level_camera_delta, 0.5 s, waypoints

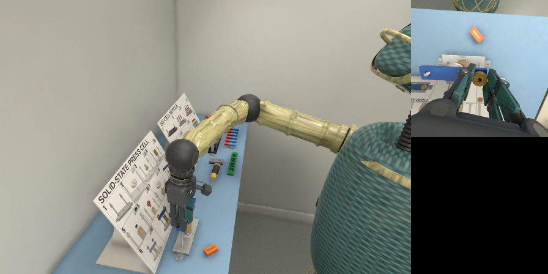R -53 596 579, -1 100 0, -42 -1 -91, 27. Base. Camera 737, 2 47 88, 100 -3 0

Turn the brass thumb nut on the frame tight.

R500500500499617500492 B500500500
